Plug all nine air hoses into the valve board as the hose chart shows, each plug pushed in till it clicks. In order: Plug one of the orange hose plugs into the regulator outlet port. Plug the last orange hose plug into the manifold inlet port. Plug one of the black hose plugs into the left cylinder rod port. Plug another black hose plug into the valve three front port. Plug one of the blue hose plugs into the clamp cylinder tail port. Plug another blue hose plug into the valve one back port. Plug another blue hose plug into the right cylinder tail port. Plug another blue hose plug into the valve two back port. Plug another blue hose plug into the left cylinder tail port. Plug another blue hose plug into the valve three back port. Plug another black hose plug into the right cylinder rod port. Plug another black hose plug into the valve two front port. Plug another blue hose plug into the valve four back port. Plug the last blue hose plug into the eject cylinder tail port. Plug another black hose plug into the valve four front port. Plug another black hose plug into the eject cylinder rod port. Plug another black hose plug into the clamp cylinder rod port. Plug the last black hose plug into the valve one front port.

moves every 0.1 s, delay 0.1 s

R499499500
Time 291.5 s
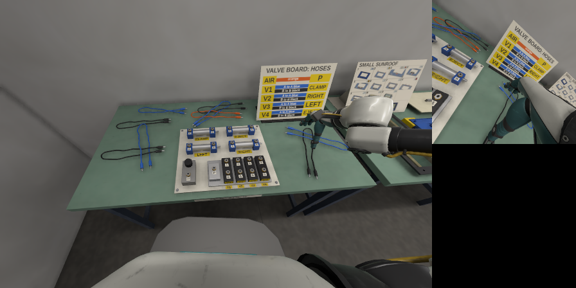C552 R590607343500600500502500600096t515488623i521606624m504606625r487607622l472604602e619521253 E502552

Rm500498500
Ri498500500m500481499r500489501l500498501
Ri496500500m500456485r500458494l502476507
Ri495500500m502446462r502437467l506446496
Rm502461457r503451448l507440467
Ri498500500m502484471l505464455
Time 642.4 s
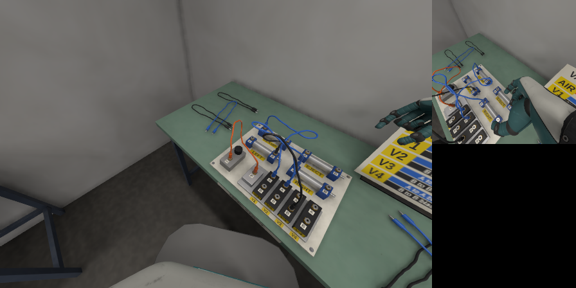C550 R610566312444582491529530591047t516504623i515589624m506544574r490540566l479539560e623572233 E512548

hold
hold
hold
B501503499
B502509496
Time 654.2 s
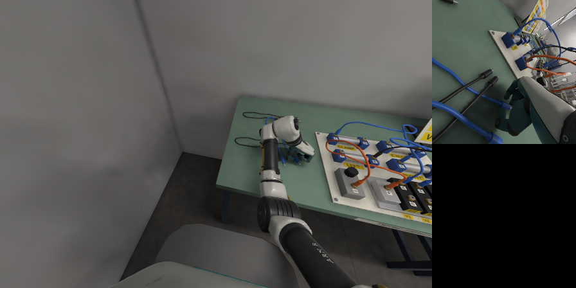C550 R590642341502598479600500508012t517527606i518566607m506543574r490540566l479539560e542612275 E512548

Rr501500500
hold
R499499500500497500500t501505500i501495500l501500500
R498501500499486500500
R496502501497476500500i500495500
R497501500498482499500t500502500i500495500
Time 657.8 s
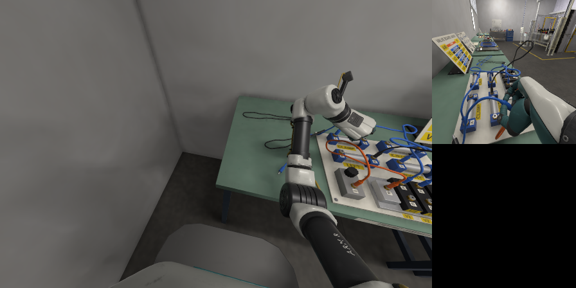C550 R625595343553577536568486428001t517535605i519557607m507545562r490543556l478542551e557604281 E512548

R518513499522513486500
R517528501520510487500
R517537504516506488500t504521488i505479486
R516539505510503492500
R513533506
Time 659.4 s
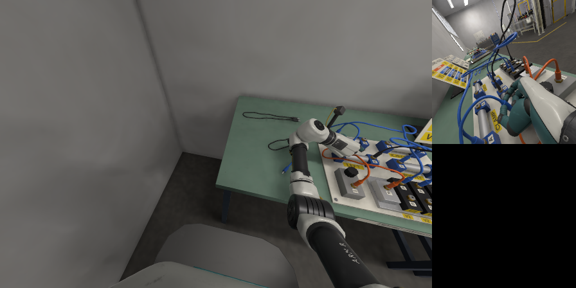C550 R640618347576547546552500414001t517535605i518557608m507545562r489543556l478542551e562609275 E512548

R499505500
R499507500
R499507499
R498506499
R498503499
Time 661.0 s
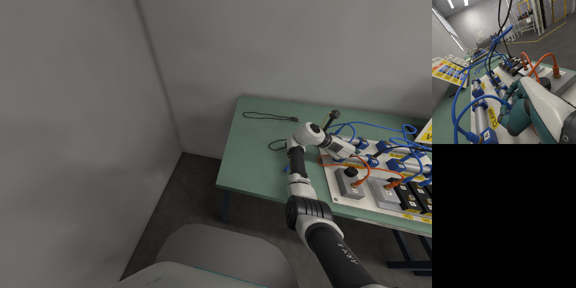C550 R639622347576546546552500414001t517535605i519557608m507545562r489543556l478542551e561610274 E512548

R491501492
hold
R496502497
R499502500
hold
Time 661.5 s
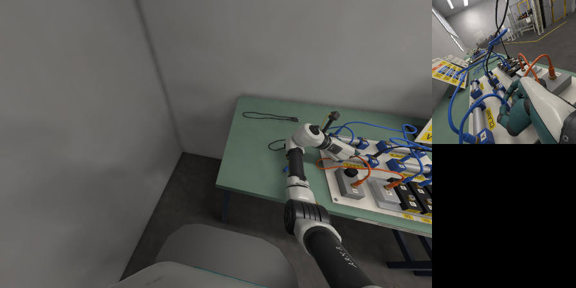C550 R637622345576546546552500414001t518535606i519557609m507545562r489543556l478542551e560612272 E512548

R498501499
hold
hold
R498503499
R498506500
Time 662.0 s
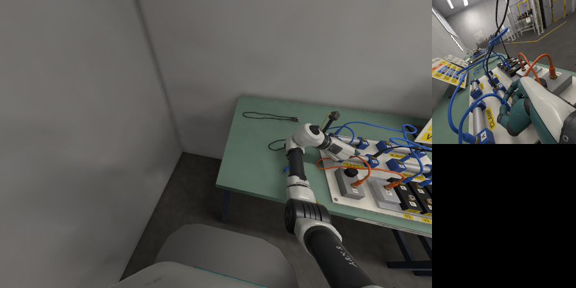C550 R637622345576546546552500414001t518535606i519557609m507545562r489543556l478542551e561612273 E512548

R497509500
R496511500
R496511500
R497512501
R496512501
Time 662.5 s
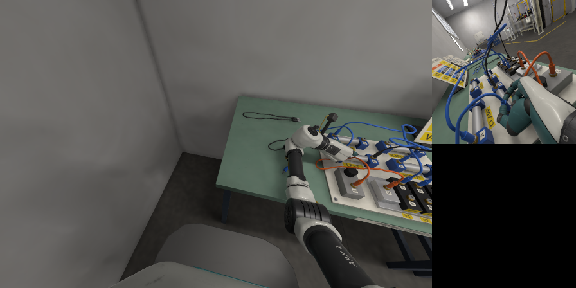C550 R638624346576546546552500414001t518535605i519557609m507545562r489543556l478542551e561612273 E512548

R495511501
R495512500
R495512500
R495513499
R495510499
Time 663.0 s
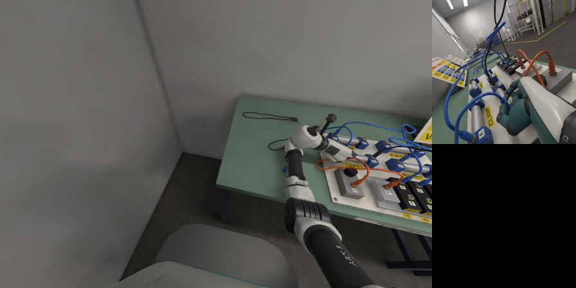C550 R638625346576546546552500414000t519536605i519558609m507545562r489543556l478542551e561612274 E512548

R496510499
R497511500
R496512501
hold
R496513501
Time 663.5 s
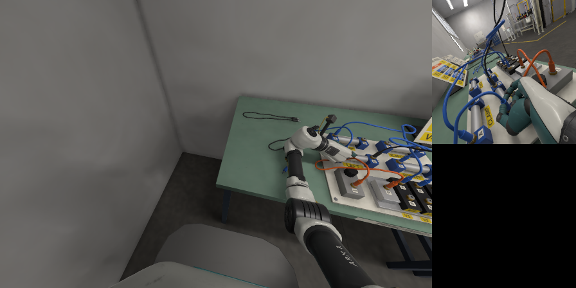C550 R638625346576545546551500414000t519536605i519558609m507545562r489543556l478542551e561612274 E512548

R495512501
R495508500
R496505500
R496504500
hold
hold
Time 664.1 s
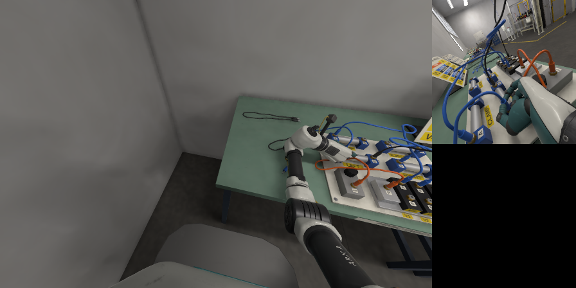C550 R637625346576546546552500414000t520536605i519558609m507545562r489543556l478542551e561612273 E512548

R497501500t501519489i504479485m500500501l500500501
R498498499t500509496i502490492m500499505r500500503l501498502
Rt498497501i499503498m500501507r501496506l500499504
Rt498492503i498508499m500499509r501497508l501499505
R497498498t498490503i498508499m499499507r500498507l501499503
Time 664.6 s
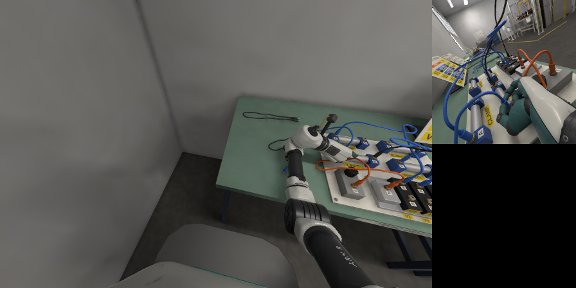C550 R637625346576547546552500414003t518535605i518561608m507545568r490541561l478540554e560612272 E512548

R495495497t499493501r500501504l500500502
R492492495t500498499i500502500m500500502r500500502l500500502
R488490492t500501499i500499500r500500501
R479490487502500497500l500500502
R471492483503500494500
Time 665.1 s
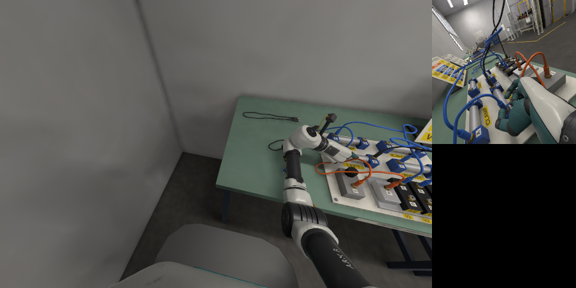C550 R633622343576547546552500414013t517527607i517566608m506543574r490540566l478540558e559614271 E512548

R471495482504500493500
R477495485504500494500l501499501
R486497491
hold
hold
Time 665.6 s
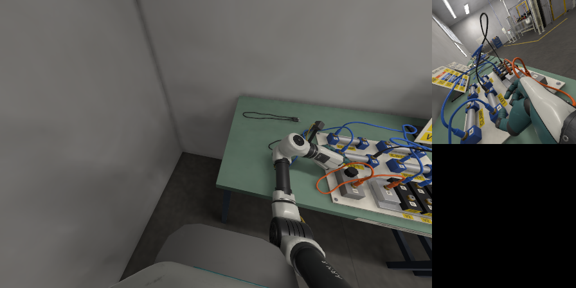C550 R623620337579538548552500415012t517528607i517566608m506543574r490540567l479539560e550621262 E512548

hold
R492492501499504501500
R483486502498508502500
R475480504497510503500
R471477505497509503500
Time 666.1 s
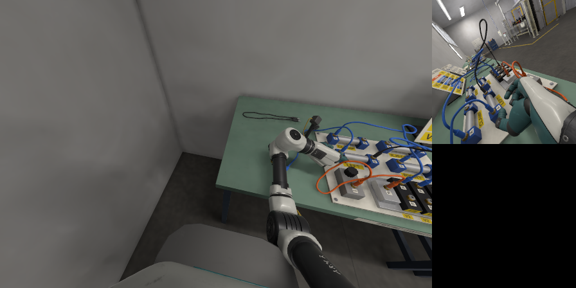C550 R618617337582540541545499411012t517528607i517566608m506543574r490540567l479539560e548619266 E512548

R469475505
R471477503
R476481501
R481485500501499499500
R490492500
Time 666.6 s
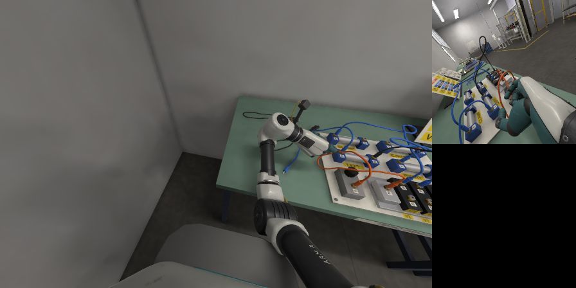C550 R604607339583543535540498408012t517528607i517566608m506543574r490540567l479539560e539613273 E512548

hold
hold
R499498499
hold
R498493499e500495499
R498486499e500487499
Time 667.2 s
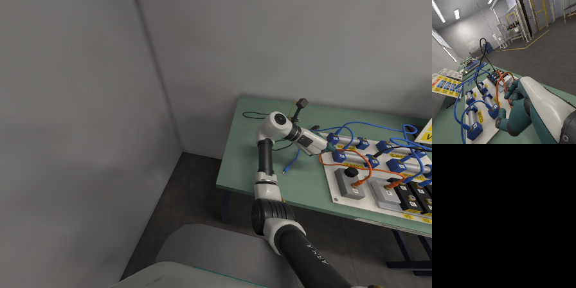C550 R603605339583542536541499409012t517528607i517566608m506543574r490540567l479539560e537613273 E512548

R499478499e501479499
R499473499e501476500
R499473499e501476500
R499477500e501477499
R499480500e501478499
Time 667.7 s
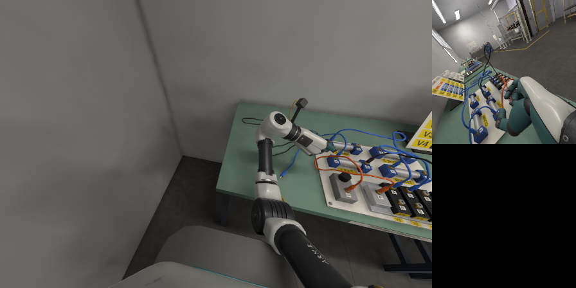C549 R603603341583542536541499409012t517528607i517566608m506543574r490540567l479539560e538612276 E512548

R499481499e500479498
R499480499e500479498
R499479499e500478499
R498480499e500479499
R498485499e500481498
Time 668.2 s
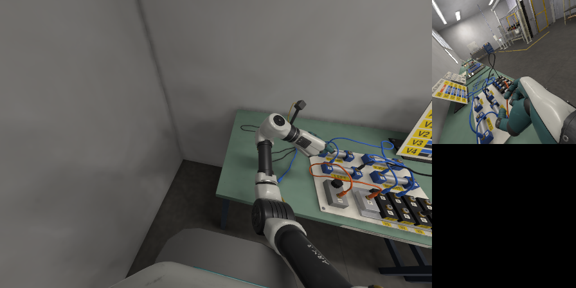C548 R604604343583542536541499409012t517528607i517566608m506543574r490540567l479539560e539612277 E512548

Re500487498
hold
hold
hold
hold
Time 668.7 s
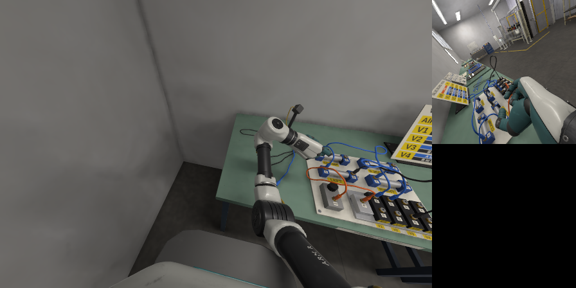C547 R604608344583542536541499409012t517528607i517566608m506543574r490540567l479539560e539612277 E512548

R499496499
B499499503
B498496509
B497493516
R500498499 B495489523
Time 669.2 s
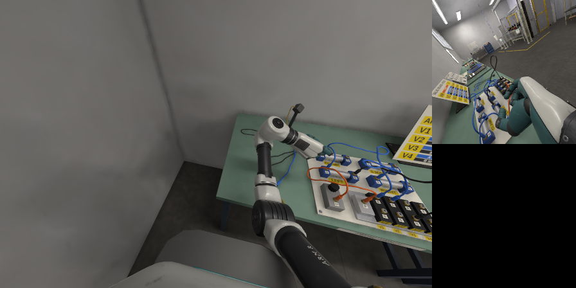C548 R604607343583542536541499409012t517528607i517566608m506543574r490540567l479539560e539612277 E512548

B493486531
B492483538
B491480544
B490477550
B489474556
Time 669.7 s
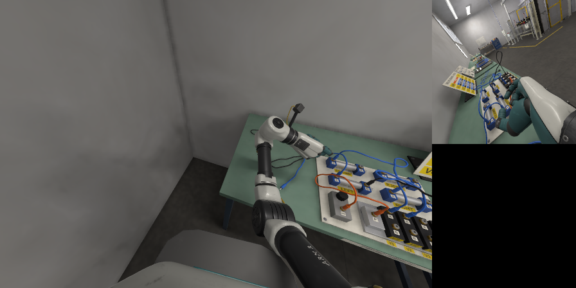C547 R604607343583542536540499409012t517528607i517566608m506543574r490540567l479539560e539612277 E512548

B488472562
B487470567
B487468571
B486466574
B486464577
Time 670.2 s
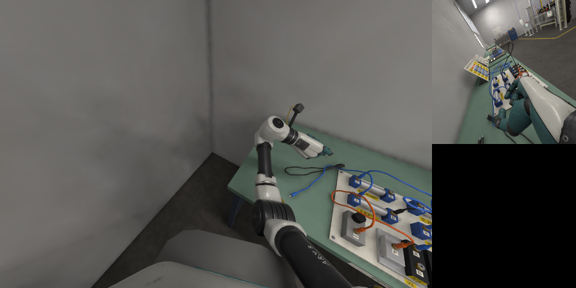C547 R604607344583542536540499409012t517528607i517566608m506543574r490540567l479539560e539612277 E512548

B485463580
B485463581
B485462583
B485462582
B484462582
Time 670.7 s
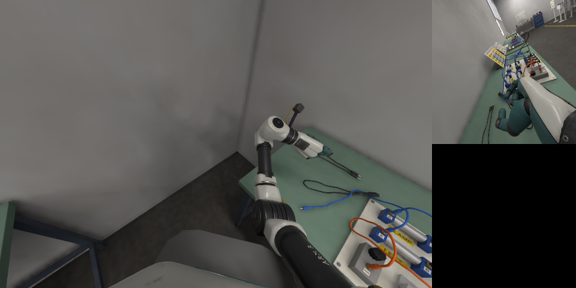C547 R604607344583542536540499409012t517528607i517566608m506543574r490540567l479539560e539612278 E512548

B485463581
B485464579
B485464578
B486466575
B487467571
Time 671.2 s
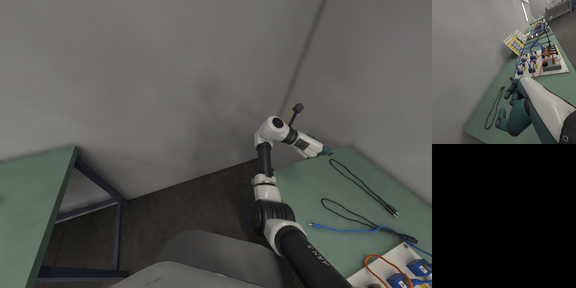C547 R604607344583542536540499409012t517528607i517566608m506543574r490540567l479539560e539612278 E512548

B488470565
B488472561
B488474558
B490477551
B491480545
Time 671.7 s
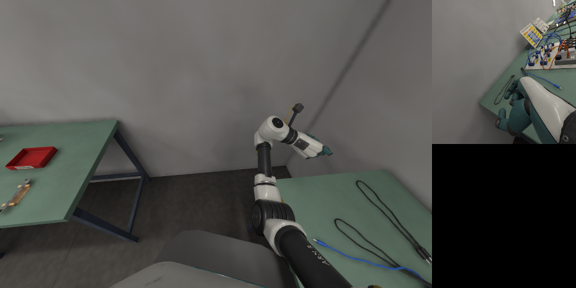C547 R603607344583542536540499409012t517528607i517566608m506543574r490540567l479539560e538612277 E512548

B492483539
B494486531
B495489524
B496493517
B498496509
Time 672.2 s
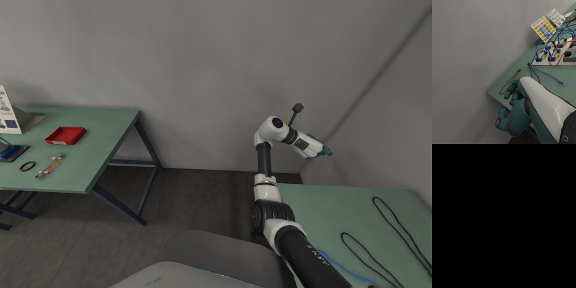C547 R603607344583542536540499409012t517528607i517566608m506543574r490540567l479539560e538612278 E512548

hold
hold
R501498498497498504500i500501500
R503497496493495509500
R504495493490491513500
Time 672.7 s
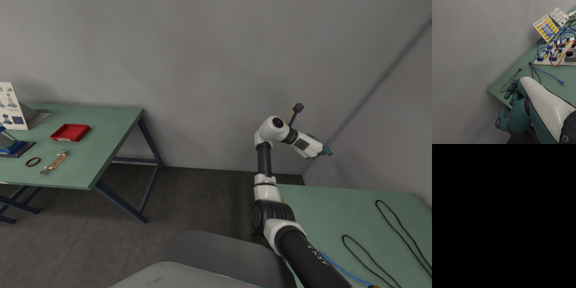C548 R604607344582545536542498409012t517528607i517566608m506544574r490540567l479539560e539612277 E512548

R504495492487487516500
R505495492485483518500
R506496491484479519500
R506496491484474518500
R506496490485471516500
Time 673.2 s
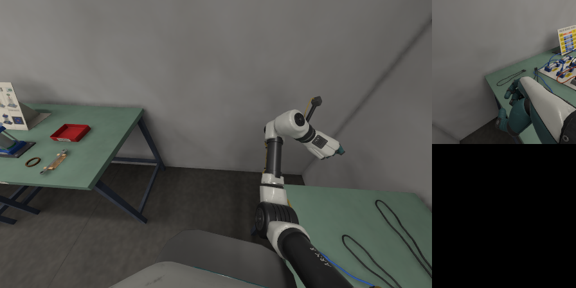C547 R606607340553575540566494425012t517528607i517567608m506544574r490540567l479539560e542614276 E512548

R504496490486470512500
R503496490487468509500
R503497490488466506500
R502497491489466504500
R501497491490466501500
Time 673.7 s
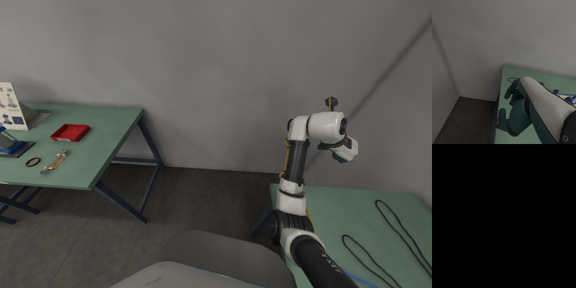C547 R607607335512592537597497475012t517528607i517567608m506544574r490540567l479539560e552617271 E512548

R500498490490466499500
R499498490490466497500
R498497491490465496500
R497498491491466495500
R497499490491466494500
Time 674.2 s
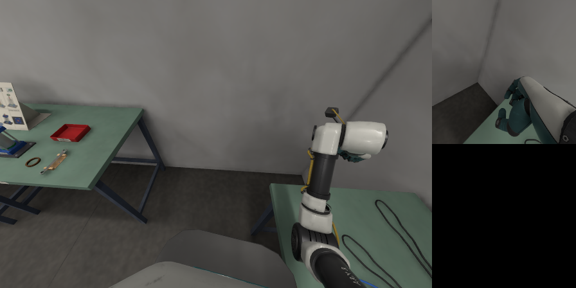C547 R607607330495598520592497539012t517528607i517567608m506544574r490540567l479539560e567620262 E512548

R496499489491466493500
R495499489490467493500
R494501489490467493500
R494502488490467493500
R494503487489466494500
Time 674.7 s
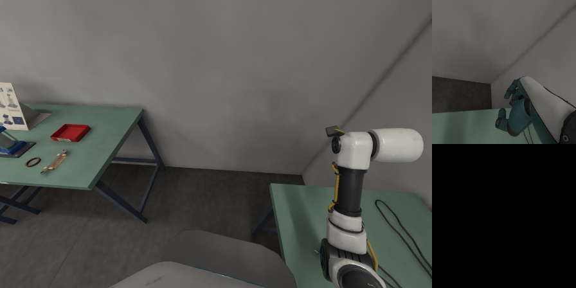C547 R606607324502600500551499586012t517528607i517567608m506544574r490540567l479539560e582618252 E512548

R494505486488466495500
R493507486488467497500
R493509485489467498500
R493511484489466499500
R493512482489465500500
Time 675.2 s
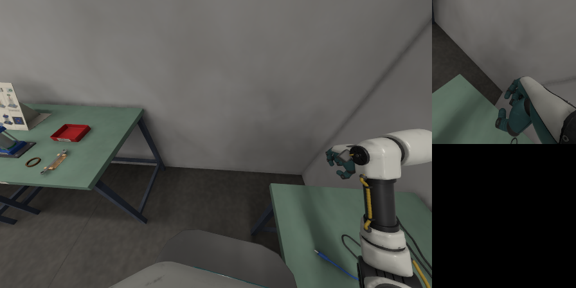C547 R604611316517597484491517598012t517528607i517567608m506544574r490540567l479539560e596612241 E512548

R493512481490466501500
R493513480492466502500
R493513479493466504500
R494513478494466505500
R494514477495465507500
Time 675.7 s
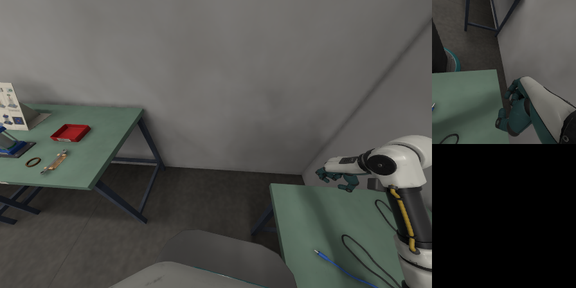C547 R601619305527595483434532568012t517528607i517567608m506544574r490540567l479539560e607604230 E512548

R494514477496466508500
R494514475497466510500
R495514475499466511500
R496515474501467513500
R495515473502468514500
